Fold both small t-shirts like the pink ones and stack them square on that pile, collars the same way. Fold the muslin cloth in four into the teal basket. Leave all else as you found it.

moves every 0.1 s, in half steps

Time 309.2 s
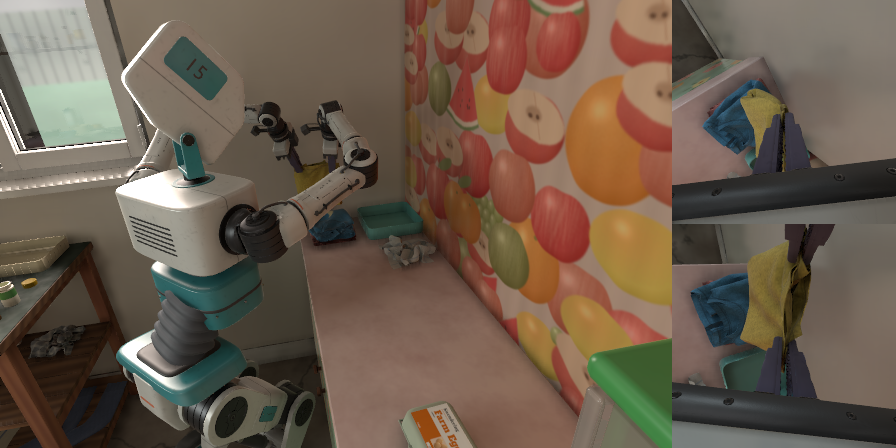C525 R492607596494584555509446584007e514575490 L463606599521583552508446584005e373546569

R509514553518484499500 L509514533516484499500
R510514551516484499500 L509514533516484499500
R510514551516484499500 L509514533516482499500
R509512553517482497500 L509514533516482499500
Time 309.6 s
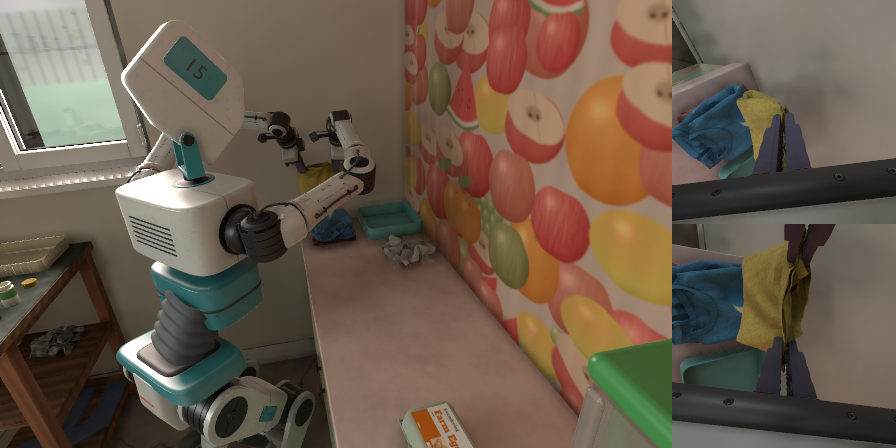C525 R495611607487577563498436577007e512580493 L465609606513576563497436577005e380547567

R510512551517482497500 L509514533517484500500
R510512551516484499500 L509514533518484499500
R510512551517484500500 L509512533517484497500e540506487
R508512548516486499500 L507510530514484497500
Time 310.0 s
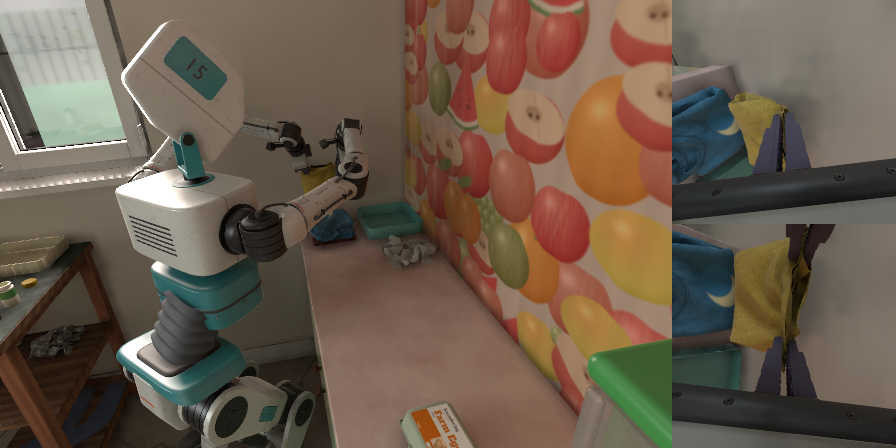C525 R497613619479569569488428568007e507586498 L467612613505568574488427568005e389549565

R505508528511492497500 L505506517508490500500
hold
hold
hold
